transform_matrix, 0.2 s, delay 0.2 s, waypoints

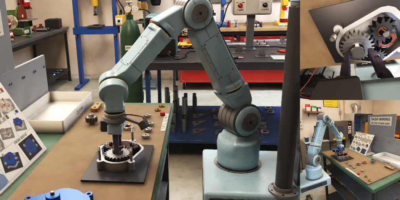R 451 207 88, 1 0 -100, 6 -100 0, 40. Base. Camera 203 1221 563, 13 -95 -30, -99 -13 -3
matrix: 0.998 0.060 0.007 0.451 0.060 -0.998 0.002 0.207 0.007 -0.002 -1.000 0.088; gripper: 0.040
base: 0.000 0.000 0.000

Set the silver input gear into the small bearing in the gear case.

matrix: 0.999 0.051 0.005 0.451 0.050 -0.999 0.003 0.206 0.006 -0.003 -1.000 0.155
base: 0.000 -0.001 0.000
